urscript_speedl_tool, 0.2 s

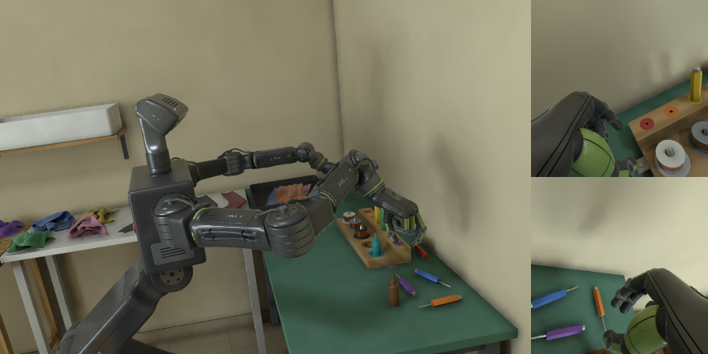R 286 505 1016, 4 100 -5, 88 -6 -47, 30, tips 15 24 125, 23 70 126, 6 70 125, -10 40 66, -22 39 59. L 235 559 1531, 18 92 -34, -98 18 -5, 25, tips 15 -19 124, 15 -75 125, 6 -43 74, -10 -40 66, -21 -39 60. Base. Camera 663, -4 29 96, 99 12 0

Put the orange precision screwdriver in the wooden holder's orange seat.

speedl(in_tool([-0.027, 0.074, 0.031, 0.02, 0.18, 0.70]), a=5) # right
rq_move(175) # right
set_thumb([0.000, 0.000, 0.000]) # right
set_index([0.000, 0.000, 0.000]) # right
set_middle([0.000, 0.000, 0.000]) # right
set_ring([0.000, 0.000, 0.000]) # right
set_little([0.000, 0.000, 0.000]) # right
speedl(in_tool([0.002, 0.000, 0.000, 0.00, 0.00, 0.00]), a=5) # left
rq_move(189) # left
set_thumb([0.000, 0.000, 0.000]) # left
set_index([0.000, 0.000, 0.000]) # left
set_middle([0.000, 0.000, 0.000]) # left
set_ring([0.000, 0.000, 0.000]) # left
set_little([0.000, 0.000, 0.000]) # left
set_base([0.000, 0.000, 0.00])
